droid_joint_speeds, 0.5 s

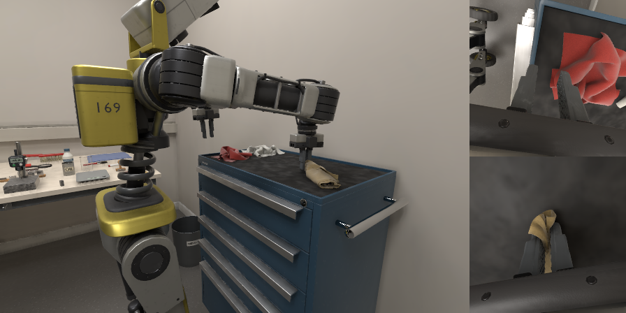R joints 81 18 -84 63 -99 89 -23, 553 -104 413, 0 0 -100, 93 -38 0, 9. L joints 97 74 -89 128 -88 92 -36, 352 283 506, 9 1 -100, 100 0 9, 25. Torso joints 485. Base. Camera -117 -626 614, 55 81 -20, 83 -56 0

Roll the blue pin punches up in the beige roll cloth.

[0.00, -0.10, -0.02, 0.12, 0.00, 0.00, -0.07, 0.94, 0.00, 0.00, 0.00, 0.00, 0.00, 0.00, 0.00, 0.77, 0.000, 0.000, 0.000, 0.000]
